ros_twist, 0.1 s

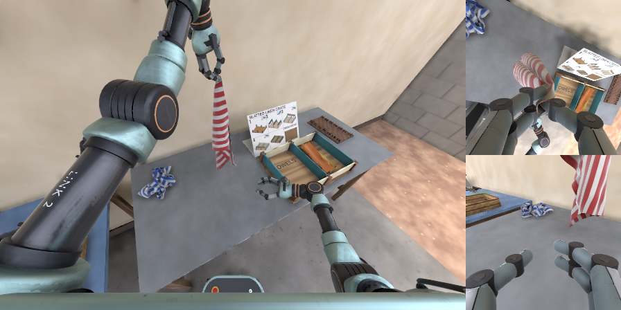R 520 -133 185, 29 90 -31, 95 -31 0, 27, tips 0 -22 145, 12 21 147, -12 22 147. L 694 60 634, 22 -14 -97, 67 -70 25, 0, tips 0 3 144, 12 -3 147, -12 3 145. Base. Head 0 48. Camera 131 -1 852, 67 0 -74, 0 -100 0

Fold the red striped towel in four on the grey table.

right_twist: {linear: {x: 0.000, y: 0.000, z: 0.000}, angular: {x: 0.00, y: 0.00, z: 0.00}}
right_gripper: {position: 0.027}
right_thumb: {thumb_x: 0.000, thumb_y: 0.000, thumb_z: 0.000}
right_index: {index_x: 0.000, index_y: 0.000, index_z: 0.000}
right_middle: {middle_x: 0.000, middle_y: 0.000, middle_z: 0.000}
left_twist: {linear: {x: 0.000, y: 0.000, z: 0.000}, angular: {x: -0.14, y: 0.08, z: 0.62}}
left_gripper: {position: 0.000}
left_thumb: {thumb_x: 0.000, thumb_y: 0.000, thumb_z: 0.000}
left_index: {index_x: 0.000, index_y: 0.000, index_z: 0.000}
left_middle: {middle_x: 0.000, middle_y: 0.000, middle_z: 0.000}
cmd_vel: {linear: {x: 0.000, y: 0.000}, angular: {z: 0.00}}
head: {pan: 0.00, tilt: 0.00}
